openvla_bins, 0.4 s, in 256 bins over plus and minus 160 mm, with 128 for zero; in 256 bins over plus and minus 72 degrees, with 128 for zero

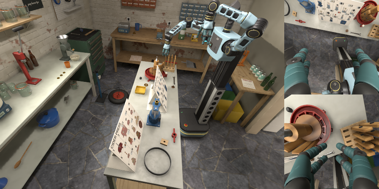R 278 -477 1708, -7 74 67, 53 -54 65, 21, tips 19 -19 131, 19 19 131, -19 19 131, -19 -19 131. L 458 -418 1085, -5 75 66, -2 -66 75, 112, tips 19 66 131, 19 -66 131, -19 -66 131, -19 66 131. Base. Camera 1022, 6 -75 -66

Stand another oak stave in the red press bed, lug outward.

141 96 169 132 67 74 49 128 128 128 128 128 128 128 128 128 128 128 128 128 128 128 128 128 128 255 128 128 128 128 128 128 128 128 128 128 128 128 128 128 128
